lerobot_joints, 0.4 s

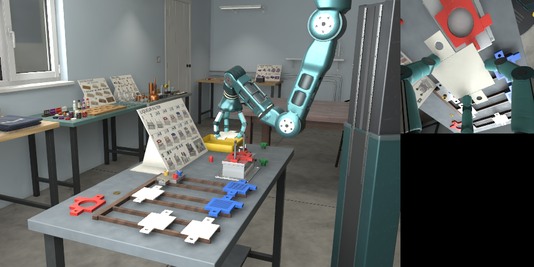R joints 35 11 123 -32 -104 -142, 338 -250 983, 1 0 -100, -1 100 0, 82, tips 0 -56 152, 34 20 152, -46 27 152. Torso joints 756. Base. Camera 615 1201 1316, -11 -97 -22, -99 11 1
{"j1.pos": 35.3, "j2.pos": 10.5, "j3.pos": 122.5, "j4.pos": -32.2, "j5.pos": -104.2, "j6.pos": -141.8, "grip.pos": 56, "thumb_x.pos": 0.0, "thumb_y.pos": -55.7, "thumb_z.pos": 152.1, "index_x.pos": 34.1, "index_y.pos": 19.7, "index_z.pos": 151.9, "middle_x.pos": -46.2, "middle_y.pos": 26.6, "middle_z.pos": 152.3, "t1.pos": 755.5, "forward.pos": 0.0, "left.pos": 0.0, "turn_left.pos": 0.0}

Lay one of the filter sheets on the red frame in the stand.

{"j1.pos": 48.8, "j2.pos": 7.8, "j3.pos": 124.4, "j4.pos": -24.8, "j5.pos": -98.6, "j6.pos": -150.6, "grip.pos": 46, "thumb_x.pos": 0.0, "thumb_y.pos": -27.3, "thumb_z.pos": 147.5, "index_x.pos": 3.2, "index_y.pos": 3.7, "index_z.pos": 138.9, "middle_x.pos": -10.2, "middle_y.pos": 8.7, "middle_z.pos": 142.3, "t1.pos": 755.6, "forward.pos": 0.1, "left.pos": 0.0, "turn_left.pos": 0.0}
